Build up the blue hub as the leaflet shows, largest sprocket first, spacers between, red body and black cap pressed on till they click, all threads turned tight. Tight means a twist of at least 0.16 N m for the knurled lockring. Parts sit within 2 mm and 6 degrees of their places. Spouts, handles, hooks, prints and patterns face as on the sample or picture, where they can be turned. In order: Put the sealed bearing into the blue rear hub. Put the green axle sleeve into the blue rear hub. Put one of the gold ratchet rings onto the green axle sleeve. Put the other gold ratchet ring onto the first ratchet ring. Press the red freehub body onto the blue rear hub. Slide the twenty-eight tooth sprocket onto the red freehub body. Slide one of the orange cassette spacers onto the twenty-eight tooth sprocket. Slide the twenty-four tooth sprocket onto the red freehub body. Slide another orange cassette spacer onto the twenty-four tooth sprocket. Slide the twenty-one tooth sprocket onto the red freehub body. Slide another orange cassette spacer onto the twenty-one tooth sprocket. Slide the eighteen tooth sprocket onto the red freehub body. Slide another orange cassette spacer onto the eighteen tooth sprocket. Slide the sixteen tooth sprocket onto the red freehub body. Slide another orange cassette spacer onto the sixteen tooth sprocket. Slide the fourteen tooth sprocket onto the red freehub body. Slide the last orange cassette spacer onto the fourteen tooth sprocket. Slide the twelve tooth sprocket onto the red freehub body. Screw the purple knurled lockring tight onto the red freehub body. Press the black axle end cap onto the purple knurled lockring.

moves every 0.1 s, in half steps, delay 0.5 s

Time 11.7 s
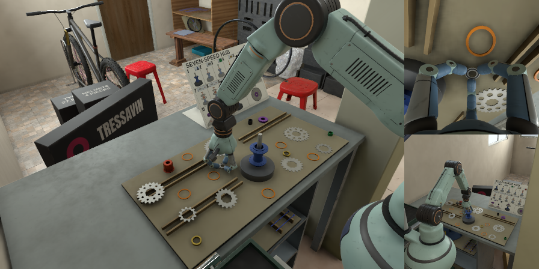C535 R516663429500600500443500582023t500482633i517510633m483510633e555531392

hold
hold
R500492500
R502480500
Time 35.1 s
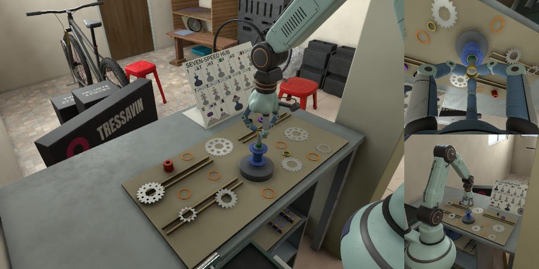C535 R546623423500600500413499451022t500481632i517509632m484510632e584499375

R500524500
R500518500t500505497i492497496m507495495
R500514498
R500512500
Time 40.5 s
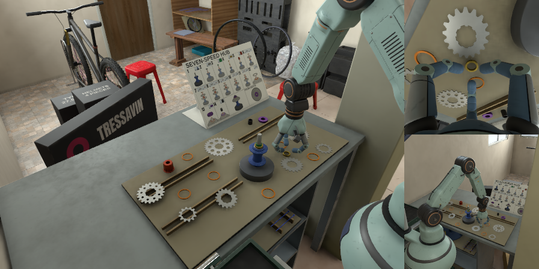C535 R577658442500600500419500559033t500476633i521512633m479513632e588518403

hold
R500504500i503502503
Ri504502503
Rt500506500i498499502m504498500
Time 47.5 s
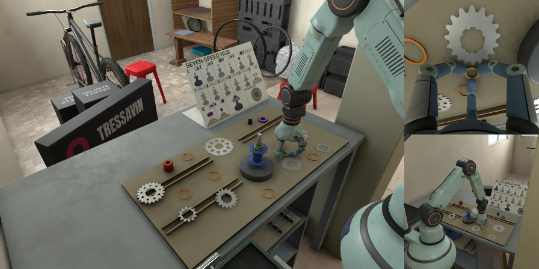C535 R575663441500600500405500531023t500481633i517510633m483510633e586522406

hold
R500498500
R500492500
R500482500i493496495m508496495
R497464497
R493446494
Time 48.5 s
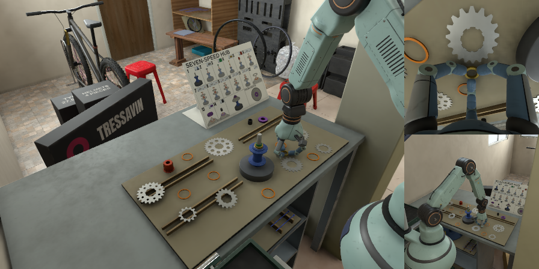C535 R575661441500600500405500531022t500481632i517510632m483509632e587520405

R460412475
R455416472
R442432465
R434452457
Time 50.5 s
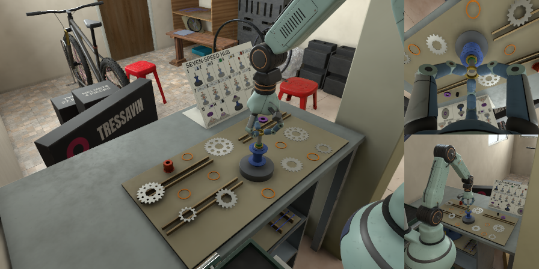C535 R545624423500600500405500531022t500481632i516510632m483509632e583499375

R500524500i491493494
R500520500
R502516498
R500512500
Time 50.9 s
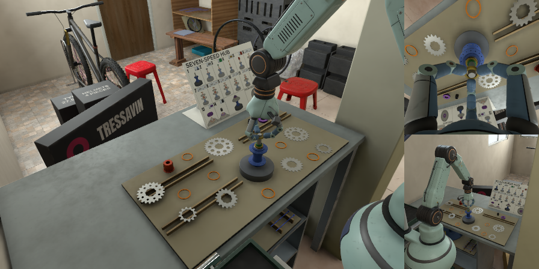C535 R545627423500600500405500531022t500481632i516510632m483509632e582501377

R500508500
R500508500
hold
hold
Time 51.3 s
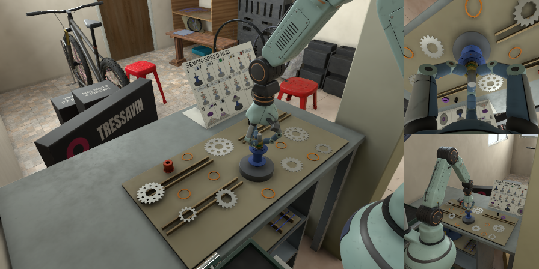C535 R545633423500600500405500531022t500481632i517509632m483509632e580503379

hold
hold
hold
hold
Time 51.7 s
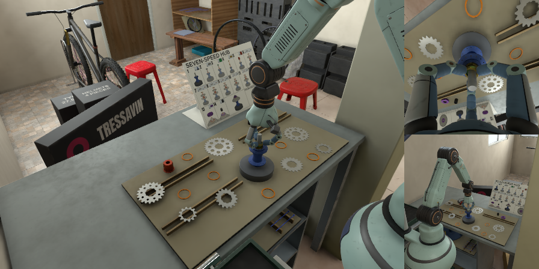C535 R545634423500600500405500531021t500481632i516509631m483509632e579504380

Rt500506496i494495496m507496496
Rt500502499i498498499m502499499
Rt500499500i501501500m499501500
Rt500496500i503502500m497502500
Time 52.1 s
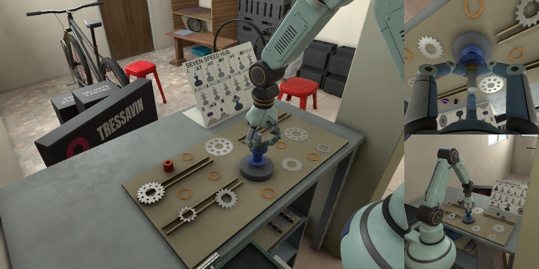C535 R545635423500600500405500531021t500481633i516509632m484509631e579504380

Rt500494500i505503500m495503500
Rt500495500i504503501
Rt500497500i503502501m497502501
hold
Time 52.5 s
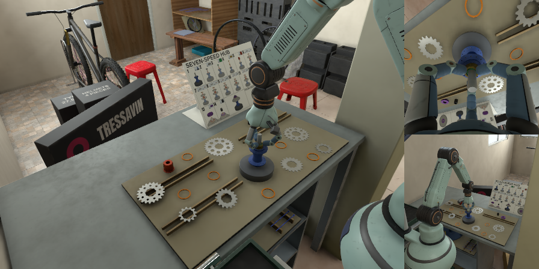C535 R545635423500600500405500531021t500481633i516508632m484509632e579504380

R500498500i501501500m499501501
R500488500
R500474500
R500450500
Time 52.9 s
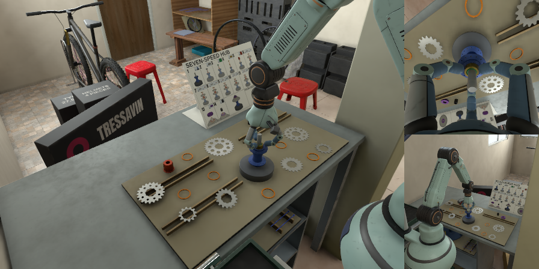C535 R545635423500600500405500531033t500475633i521512632m479512632e579504380

R494430501500498500500t500497500i503502500m497501500
R467430501500494500500
R436444504500488500500t500498500i502501500m498501500
R410472507500484500500
R400498509500482500500
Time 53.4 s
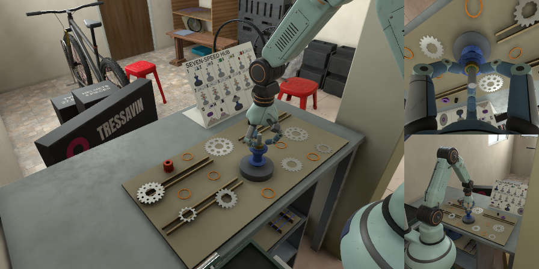C535 R545632423500600500405500531034t500474633i522512632m478513633e580503379

R398518508500480500500
R400528509500482500500
R402538507500484502500
R404544508500484502500
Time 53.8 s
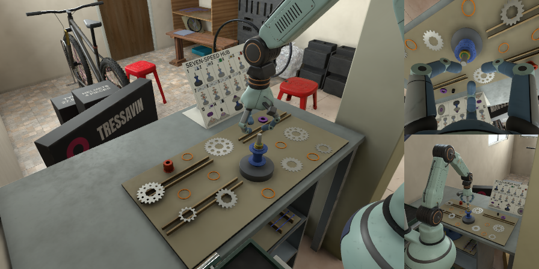C535 R539618423500600500404500527040t500472633i524514632m476513633e582499373

R406546508500482502500
R408548507500482502500
R408548507502484502500
R408548507502484502500
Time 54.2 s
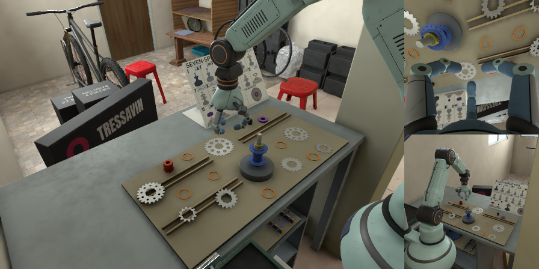C535 R517620425501600500401501513040t500472633i524514632m476514633e569508378

R406550508502484502500
R408550509502484502500
R423554506500486502500
R444556504500488502500
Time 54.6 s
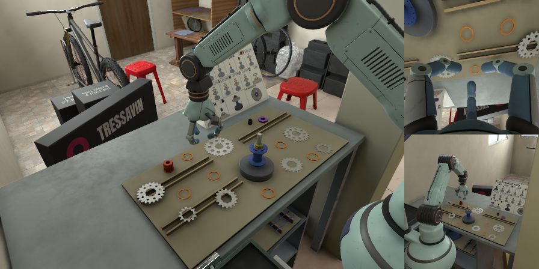C535 R496630427501600499400501500040t500472633i524514632m476514633e555522383

R468546505
R487532503
R496516501
hold
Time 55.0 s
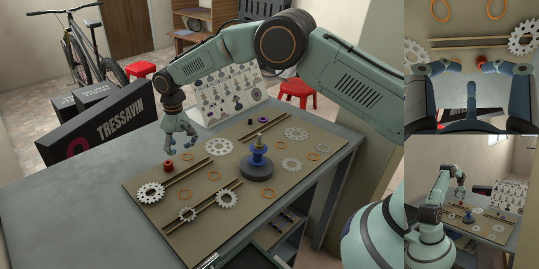C535 R476641429501600500401501488040t500472633i524514632m476514633e542542385

hold
hold
R502508500
R502516500
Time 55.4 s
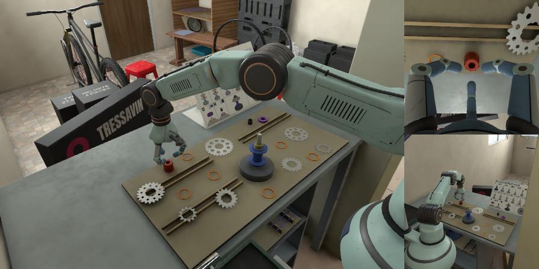C535 R468650429500600500401500483040t500472633i524514632m476514633e536557386

R500520500
R500520500
R500522500
R500520500
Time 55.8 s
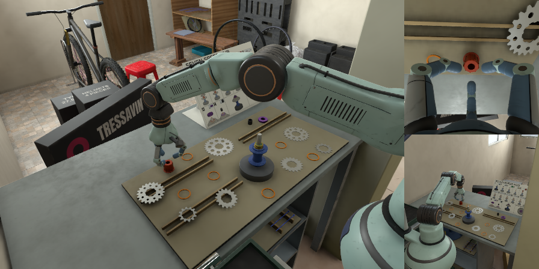C535 R467651429500600500401500483040t500472633i524514632m476514633e536557386

R500518500
R500514500
R500510500
hold
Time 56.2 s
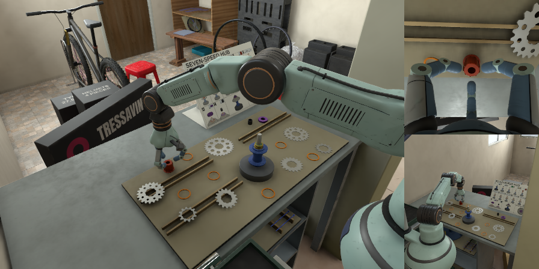C535 R468654429500600500401500483040t500472633i524514632m476514633e536560386

hold
Rt500506500i496498500m505498500
hold
Rt500505500i496498500m504497500
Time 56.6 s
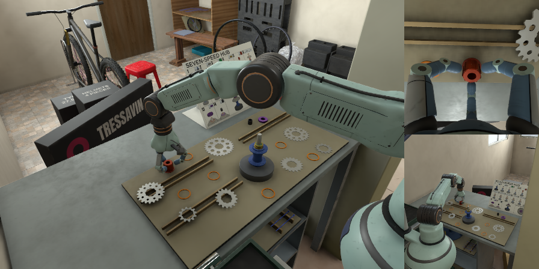C535 R468659429500600500401500483040t500472633i524514632m476514633e536562387

Rt500499500i499500500m500499500
Rt500506496i489494494m511493493
Rt500515490i479488484m521488483
Rt500521486i474484477m527486476
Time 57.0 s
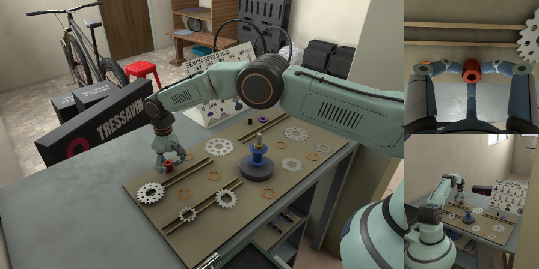C535 R468659429500600500401500483035t500475633i523513632m478513633e535563387

Ri477485479m526487477
Rm527488478
hold
Ri478484480
